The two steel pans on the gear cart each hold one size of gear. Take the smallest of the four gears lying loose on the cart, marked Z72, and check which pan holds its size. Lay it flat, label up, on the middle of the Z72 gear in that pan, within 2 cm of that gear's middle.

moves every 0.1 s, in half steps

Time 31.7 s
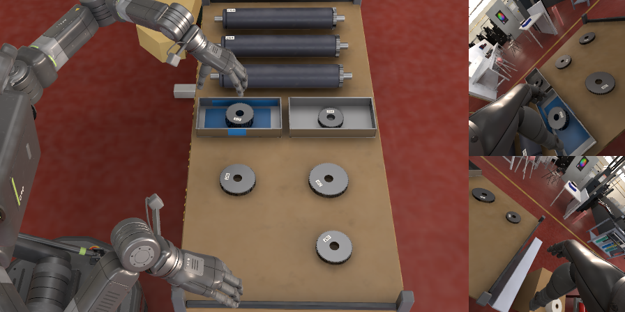C553 R475769373500600500600500496096t515488623i521606624m504606625r487607622l472604602e400764332 L480785521500600500402500521094t515508624i522398625m504399625r487399621l472401605e400758577

L497498499
hold
hold
hold
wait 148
done
